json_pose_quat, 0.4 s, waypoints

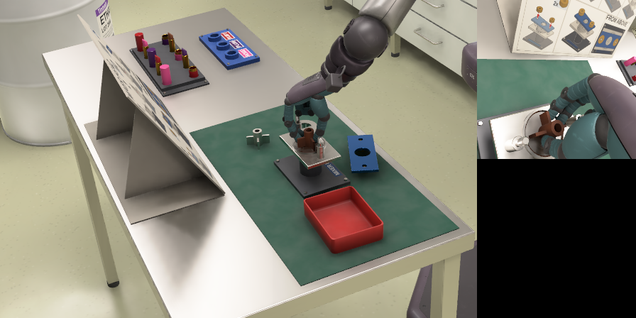R 555 -3 90, 0 0 -100, 70 -71 0, 17, tips 15 29 124, 23 62 125, 6 61 126, -10 40 64, -21 39 57. Base. Camera 1104 1179 903, -27 -79 -55, -92 38 -10
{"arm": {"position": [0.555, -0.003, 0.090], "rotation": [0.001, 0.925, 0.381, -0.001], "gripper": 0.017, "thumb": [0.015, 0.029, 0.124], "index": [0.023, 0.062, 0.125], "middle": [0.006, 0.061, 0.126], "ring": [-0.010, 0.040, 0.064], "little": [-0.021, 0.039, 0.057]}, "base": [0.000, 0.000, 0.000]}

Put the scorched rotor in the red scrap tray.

{"arm": {"position": [0.556, 0.005, 0.143], "rotation": [0.000, 0.925, 0.381, -0.001], "gripper": 0.002, "thumb": [0.017, 0.050, 0.117], "index": [0.022, 0.050, 0.122], "middle": [0.005, 0.049, 0.121], "ring": [-0.010, 0.040, 0.059], "little": [-0.021, 0.039, 0.054]}, "base": [0.000, 0.000, 0.001]}
